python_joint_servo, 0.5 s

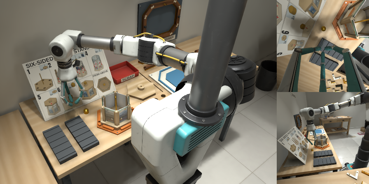R joints 74 11 -76 52 -108 90 42, 639 5 136, -3 0 -100, -100 4 3, 14, tips 0 -14 199, 11 7 199, -12 7 200. Torso joints 457. Camera -220 324 937, 59 -49 -64, -62 -78 3
arm.servo_j([1.293, 0.195, -1.326, 0.911, -1.888, 1.571, 0.729])
arm.gripper.move(0.014)
arm.move_thumb(0.000, -0.014, 0.199)
arm.move_index(0.011, 0.007, 0.199)
arm.move_middle(-0.012, 0.007, 0.200)
torso.move(0.457)

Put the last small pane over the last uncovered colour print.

arm.servo_j([1.285, 0.153, -1.332, 0.864, -1.899, 1.546, 0.727])
arm.gripper.move(0.015)
arm.move_middle(-0.011, 0.007, 0.200)
